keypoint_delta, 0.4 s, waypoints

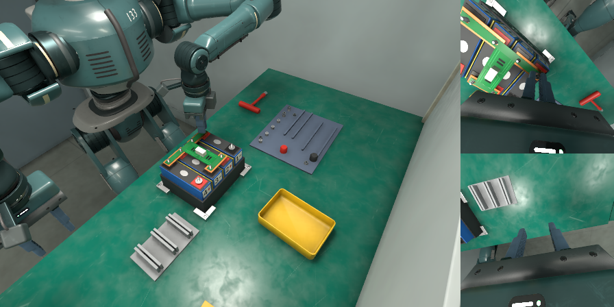R -335 434 210, 0 100 0, -59 0 -81, 46. L -100 496 564, 0 100 1, 14 0 99, 9. Base. Camera 1425, -3 73 68, 100 4 0

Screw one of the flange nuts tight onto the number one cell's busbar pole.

R500500500 L499502500515500481488500519
